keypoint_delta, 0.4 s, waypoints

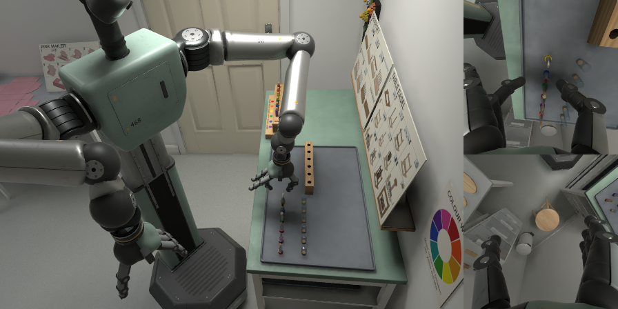R -265 691 360, 0 100 0, 72 0 70, 126, tips 0 -75 145, 23 74 147, 0 74 147, -23 74 147. L 56 998 809, -7 100 2, 99 7 -15, 48, tips 0 33 145, 23 -99 133, 0 -32 146, -23 -103 129. Base. Camera 1114, -9 70 71, 99 12 0

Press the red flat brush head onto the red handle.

R499500499 L491527384502500497493499499t500500500i500496496m500500500r500501501 B500500500
